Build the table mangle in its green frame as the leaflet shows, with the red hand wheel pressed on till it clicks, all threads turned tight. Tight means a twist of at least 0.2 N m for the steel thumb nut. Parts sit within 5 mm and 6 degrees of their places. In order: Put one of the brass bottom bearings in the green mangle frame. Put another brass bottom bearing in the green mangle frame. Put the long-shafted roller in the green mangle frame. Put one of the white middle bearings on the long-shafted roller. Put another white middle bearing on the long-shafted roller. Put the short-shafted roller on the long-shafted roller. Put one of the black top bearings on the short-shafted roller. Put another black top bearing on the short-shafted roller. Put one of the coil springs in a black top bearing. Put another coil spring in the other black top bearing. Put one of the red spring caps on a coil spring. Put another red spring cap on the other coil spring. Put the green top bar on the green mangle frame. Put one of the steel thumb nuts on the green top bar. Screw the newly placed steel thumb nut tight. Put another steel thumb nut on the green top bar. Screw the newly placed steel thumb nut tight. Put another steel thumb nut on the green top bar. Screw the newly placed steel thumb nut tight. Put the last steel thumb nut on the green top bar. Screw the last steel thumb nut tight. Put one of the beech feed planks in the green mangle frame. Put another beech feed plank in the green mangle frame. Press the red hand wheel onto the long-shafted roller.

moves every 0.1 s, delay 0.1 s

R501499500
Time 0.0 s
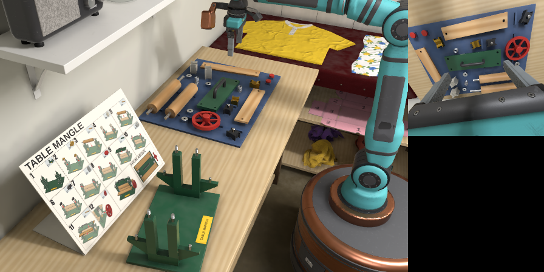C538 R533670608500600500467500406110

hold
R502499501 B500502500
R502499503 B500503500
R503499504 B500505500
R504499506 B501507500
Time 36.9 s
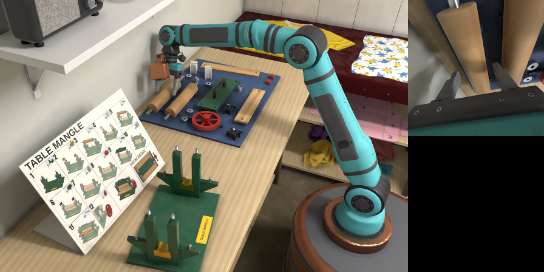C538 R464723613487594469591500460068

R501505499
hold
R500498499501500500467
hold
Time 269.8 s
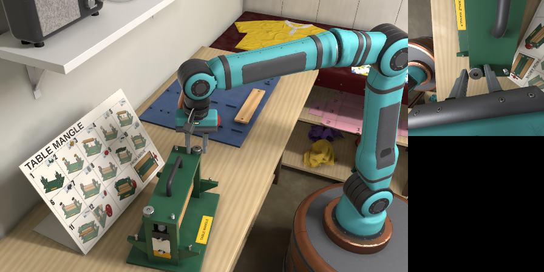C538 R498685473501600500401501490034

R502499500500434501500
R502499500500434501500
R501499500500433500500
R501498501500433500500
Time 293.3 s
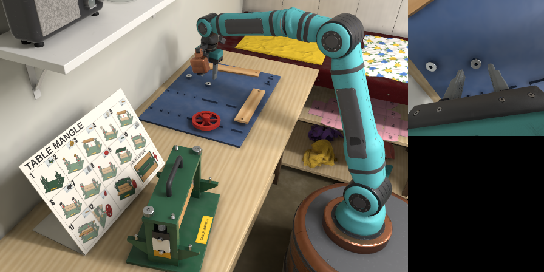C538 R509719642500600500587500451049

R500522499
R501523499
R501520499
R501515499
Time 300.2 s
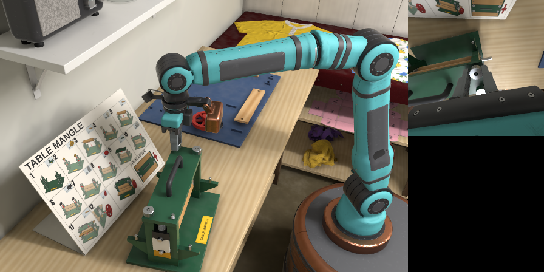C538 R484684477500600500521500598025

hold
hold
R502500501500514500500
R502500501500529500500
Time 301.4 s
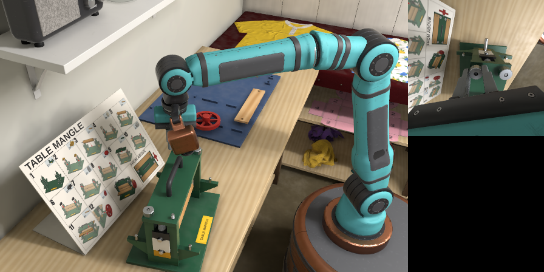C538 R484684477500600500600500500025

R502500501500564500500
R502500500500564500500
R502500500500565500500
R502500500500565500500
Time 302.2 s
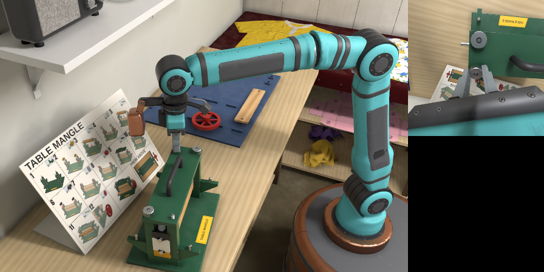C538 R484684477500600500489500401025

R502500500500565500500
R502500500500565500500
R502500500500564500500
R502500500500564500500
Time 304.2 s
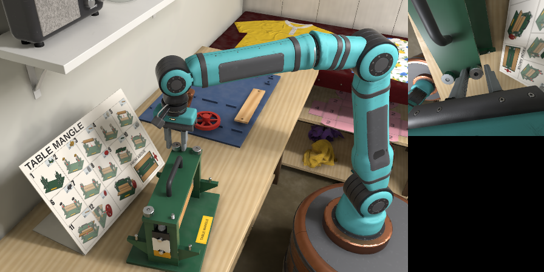C538 R484685477501600500400501505034

R502498500500433501500
R501499500500433500500
R501499501500433500500
R501499501499434500500
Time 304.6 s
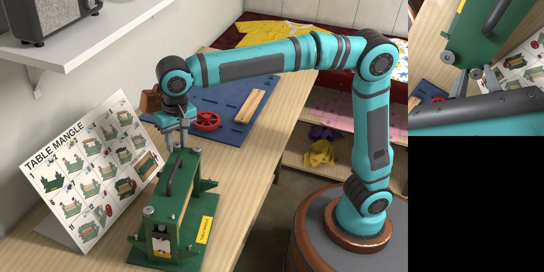C538 R484685476500600500422501437034

R502498501499434500500
R502498501499434500500
R501498500500433501500
R501498501500433501500
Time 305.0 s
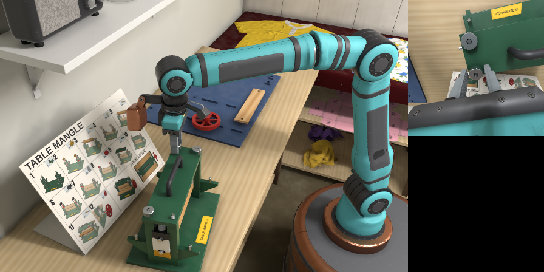C538 R484685476501600500493500400034

R502498501500433500500
R502498501500434500500
R501499501500434500500
R501499500499434500500
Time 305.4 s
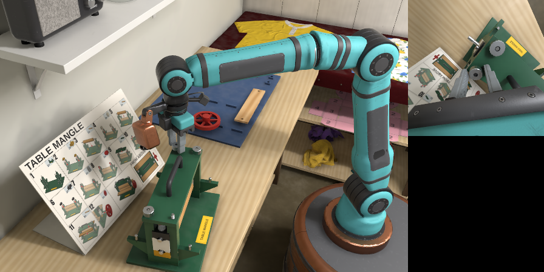C538 R484684477500600501569500427034

R501499501500433500500
R501499501500433499500
R501498501500433500500
R501498500500434499500
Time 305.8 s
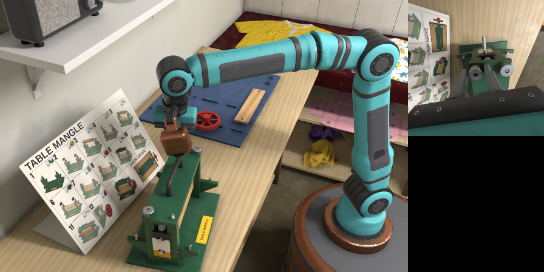C538 R484685477500600500599500512034

R501498500500434500500
R501499500500434500500
R501499501500433500500
R501498501500435500500
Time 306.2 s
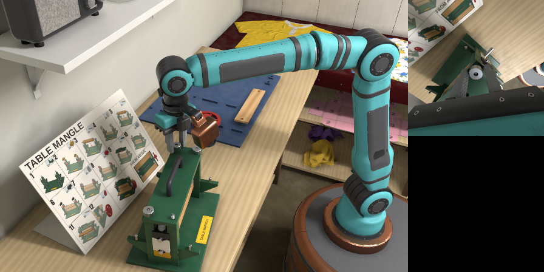C538 R484685477500600500559500581034

R501498501500442500500
R502498500500454500500
R502499501500471500500
hold
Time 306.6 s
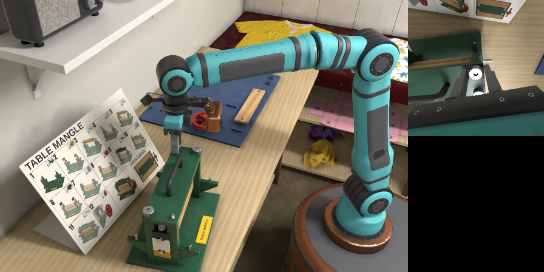C538 R484684477500600500505500600034

hold
R501498500
hold
hold
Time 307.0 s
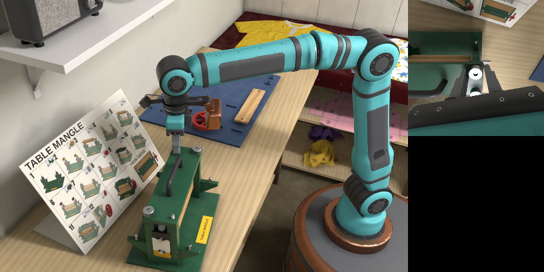C538 R484684477500600500499500600034

hold
R501499501500514500479
R501499501500529500500
R501499501500547500500
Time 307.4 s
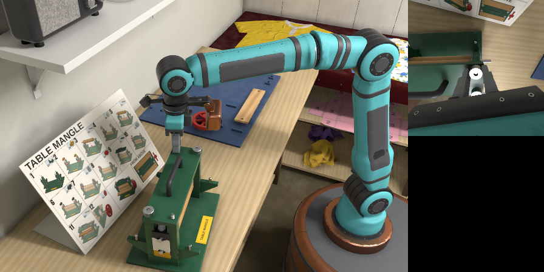C538 R484684477500600500508500600025

R501499501500558500500
R501499501500565500500
R502499501500567500500
R502499501500566500500
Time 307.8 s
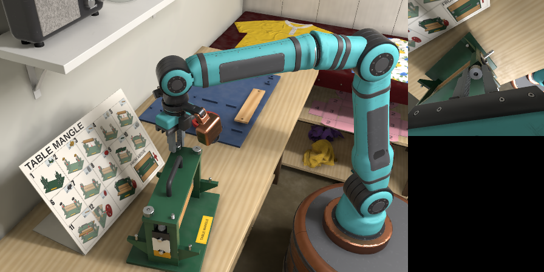C538 R484684476500600500571500571025

R502499501500566500500
R502499501500566500500
R502499501500567500500
R502499501500567500500
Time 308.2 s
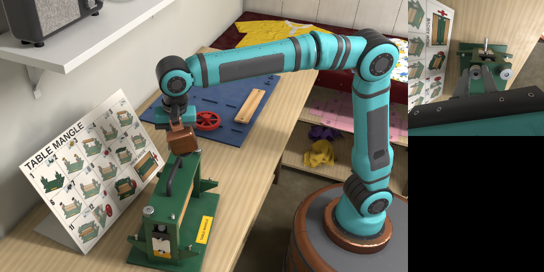C538 R484684476500600500600500497025

R502499501500567500500
R502499501500566500500
R502499501500566500500
R502499501500567500500
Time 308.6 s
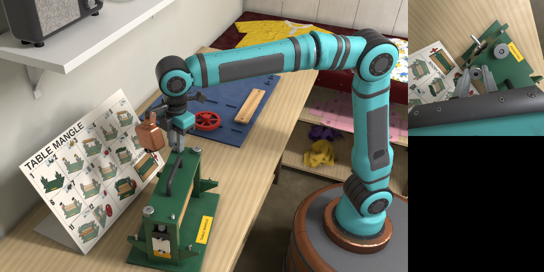C538 R483685476500600500565500424025

R502499501500567500500
R502499500500567500500
R502499500500566500500
R502499500500566500500
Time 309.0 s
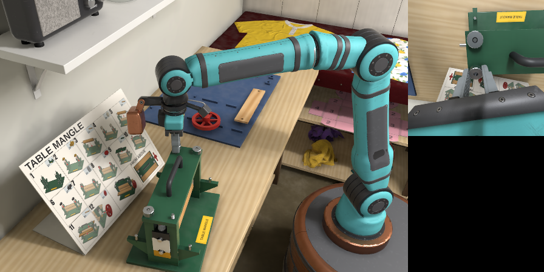C538 R483685477500600500488500401025

R502499500500566500500
R502499500500567500500
R502499500500567500500
R502499500500567500500
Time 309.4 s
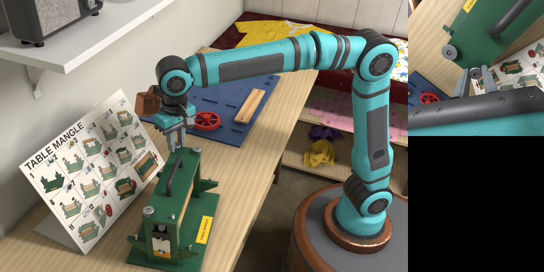C538 R483685477500600500419500441025

R502499500500566500500
R502499500500566500500
R502499500500566500500
R502499500500567500500
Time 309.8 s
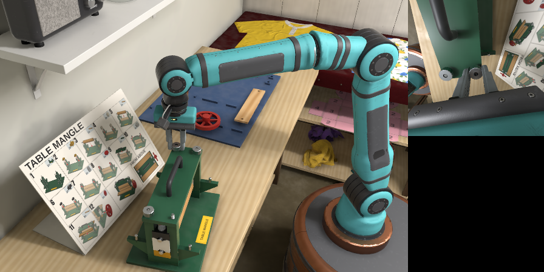C538 R484685477500600500402500519025

R501499500500565500500
R501499500500558500500
R501499500500544500500
R501499500500515500500
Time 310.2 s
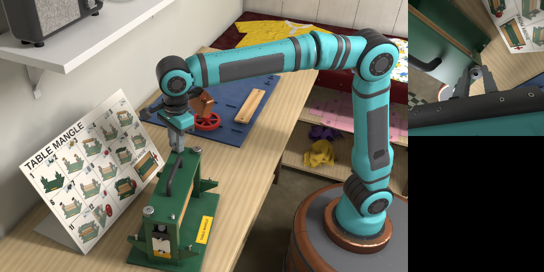C538 R484685477500600500443500582025

R501499500500485500510
R501499500500457500509
R501499500500442500500
R502498501500435500500
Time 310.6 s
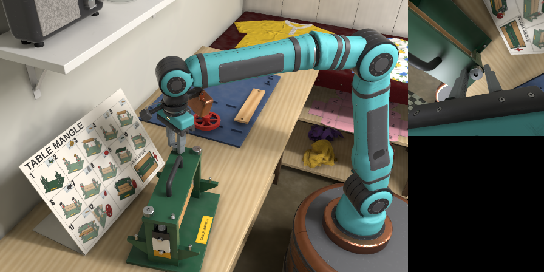C538 R484685476500600500428500569034

R502498501500434501500
R501498501500433501500
R501498500500433501500
R501498500500433500500
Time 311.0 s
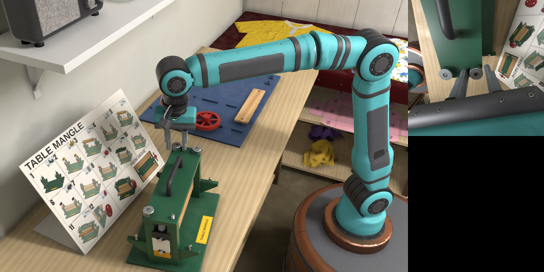C538 R484685477500600500400500494034

R502499500500434500500
R502499501500434500500
R502499501500434500500
R501498501499433500500
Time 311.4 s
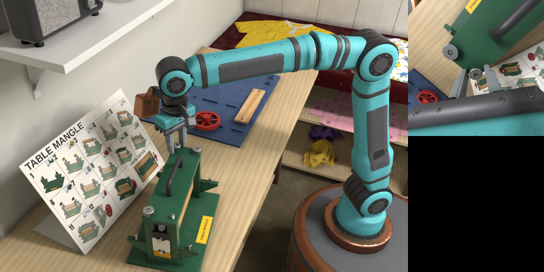C538 R484685476501600500445501417034

R501498500499433500500
R501498501499433500500
R502498501500434501500
R502498501500434501500
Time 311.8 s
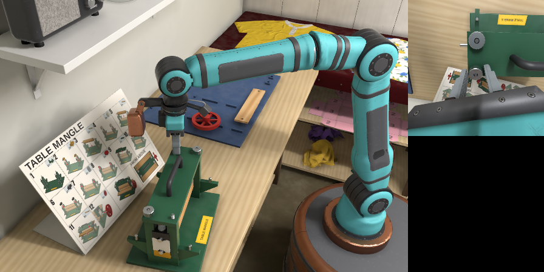C538 R484685476501600500514500401034

R502498500499434500500
R501499501500433500500
R501499501500433500500
R501499501500433500500
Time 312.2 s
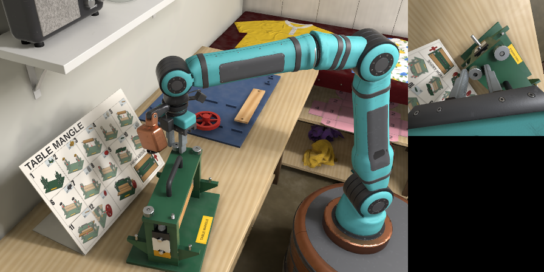C538 R484685477500600500582500443034

R501498501500434499500
R501499501500434499500
R501499501500434500500
R501498500500433500500
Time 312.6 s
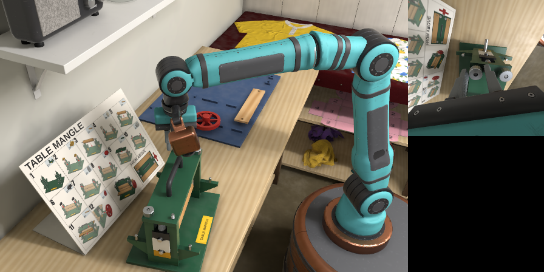C538 R484685477500600500595500532034

R501498500500433500500
R501498500500433499500
R501499501500435500500
R501498501500443500500
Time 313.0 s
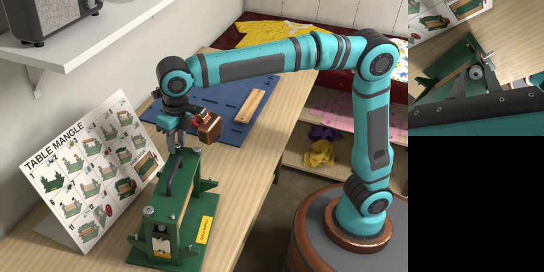C538 R484685477500600500550500587034

R501499501500454500500
R502498500500472500500
R501499500500487500500
hold
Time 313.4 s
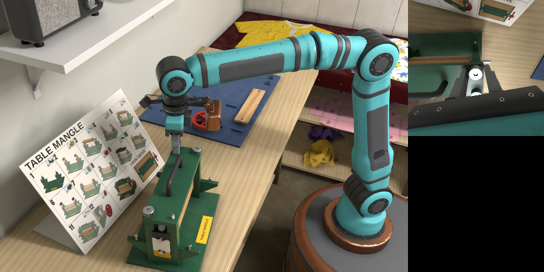C538 R484685477500600500500500600034

hold
hold
R502498501500514500479
R502498501500529500500
R502498501500547500500
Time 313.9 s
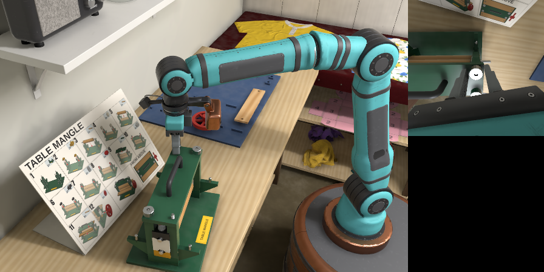C538 R484685477500600500507500600024

R501499501500558500500
R502499501500564500500
R502499501500566500500
R502499501500567500500
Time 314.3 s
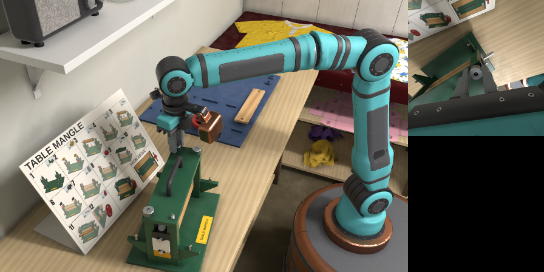C538 R484685476500600500563500578024

R502499501500567500500
R502499501500567500500
R502499501500566500500
R502499500500566500500
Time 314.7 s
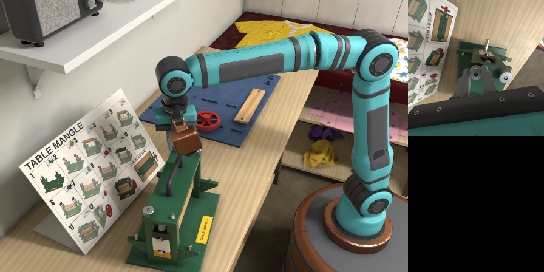C538 R484685477500600500600500507023

R502499500500567500500
R502499500500567500500
R502499500500567500500
R502499500500566500500
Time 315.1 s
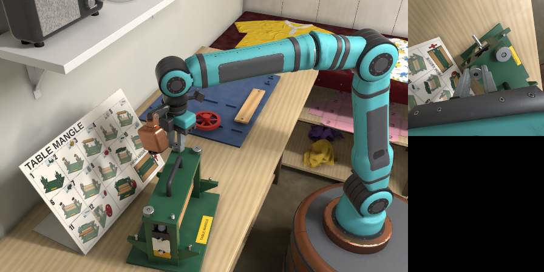C538 R484685477500600500573500431023

R502499500500566500500
R502499500500566500500
R502499500500567500500
R502499500500567500500
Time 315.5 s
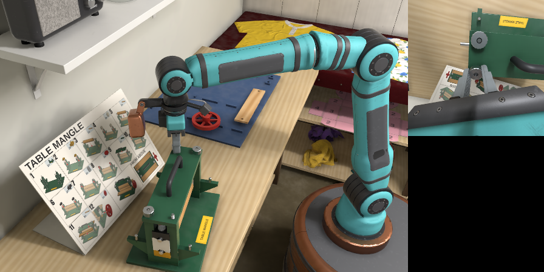C538 R484685477500600500499500400023

R502499500500567500500
R502499500500566500500
R502499500500566500500
R502499500500567500500
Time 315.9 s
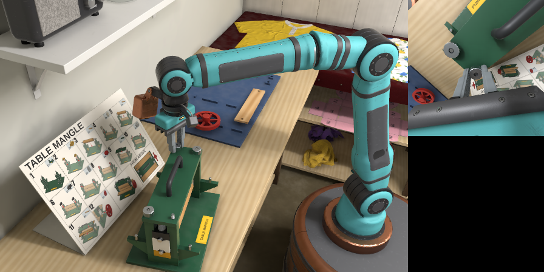C538 R484685477500600500426500433023

R502499500500567500500
R502499500500567500500
R502499501500566500500
R502499501500566500500
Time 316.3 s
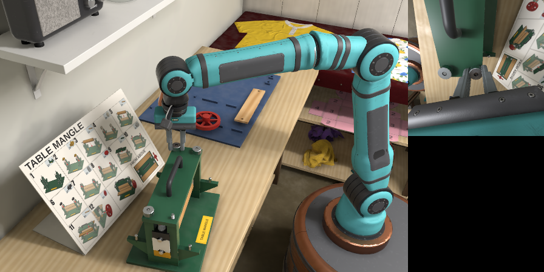C538 R484685477500600500400500509023

R502499501500565500500
R502499501500558500500
R502499500500545500500
R502499500500515500500
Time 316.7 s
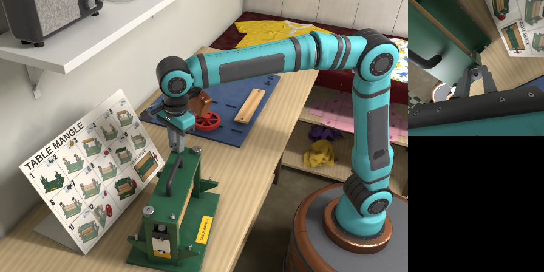C538 R484685477500600500437500577023

R502498500500484500510
R502498500500457500500
R501499501500442500500
R501499501500435500500
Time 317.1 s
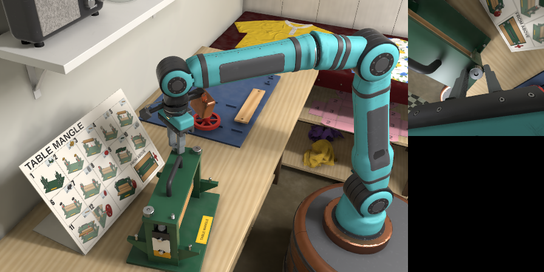C538 R484685476500600500434500575033

R501499501500433500500
R502498500500433500500
R501498500500434500500
R501499500500434500500
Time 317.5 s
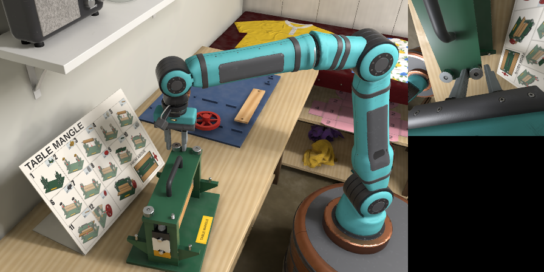C538 R484685477500600500400500504033

R501499501500434501500
R502498501500433501500
R502498501499433501500
R502498500500433500500
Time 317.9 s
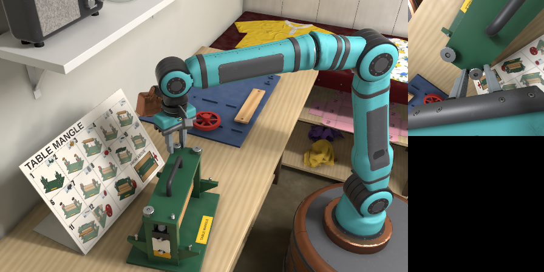C538 R484685477500600500429500429033

R501499500500434500500
R501498500500434500500
R501498501499434500500
R501498501499433500500
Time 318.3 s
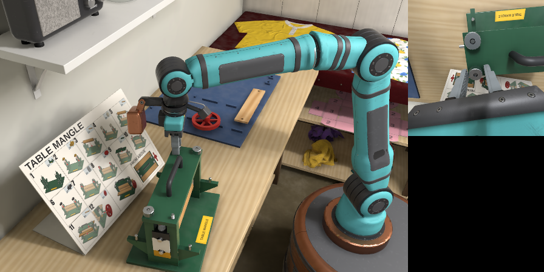C538 R484685476500600501504500400033

R502499501500433500500
R502499501500433500500
R502499501500434500500
R501498501499434500500
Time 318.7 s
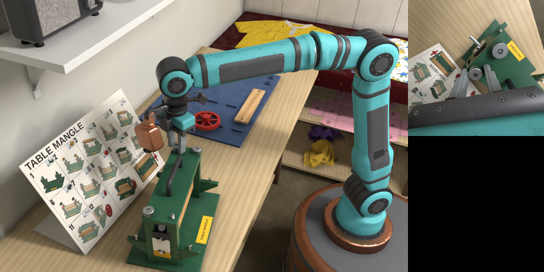C538 R484685476500600501576500435033

R501498501500434500500
R501498501500433500500
R501499501500433500500
R501499500500433499500
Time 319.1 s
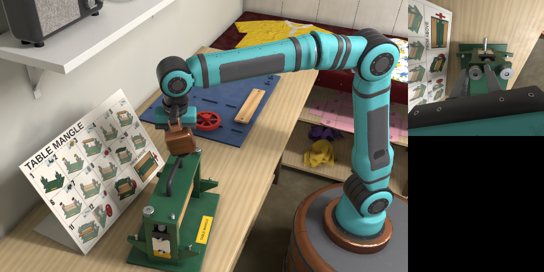C538 R484685477500600500599500512033

R501499500500434500500
R501498500500434500500
R501498501500435500500
R501498501500442500500
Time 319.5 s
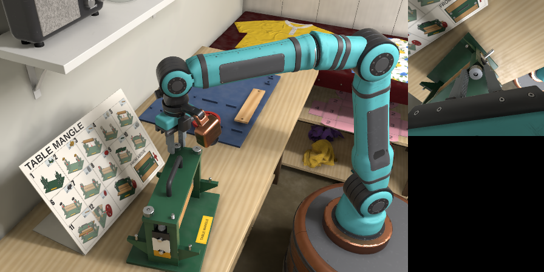C538 R484685476500600500559500581033

R501499501500453500500
R501499500500472500500
R502498500501487500500
R501498500
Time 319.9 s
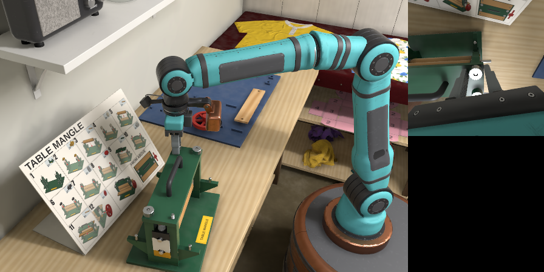C538 R484685477500600500501500600033

hold
R501499501
hold
hold
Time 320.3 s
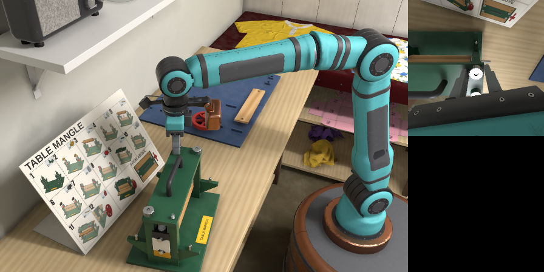C538 R484685476500600500499500600033

R501498501499514500480
R501498501500529500500
R501498501500547500500
R502498501500558500500
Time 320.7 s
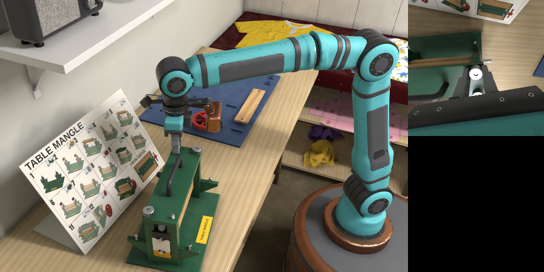C538 R484685477500600500513500599024

R502498501500565501500
R502498501500567500500
R502498501500567500500
R502498501500566500500
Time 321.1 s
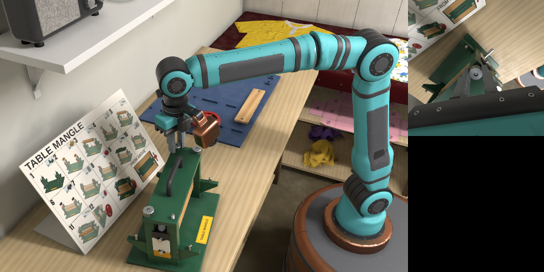C538 R484685476500600500577500563024

R502498501500566500500
R502498501500566500500
R502498501500567500500
R502498501500567500500
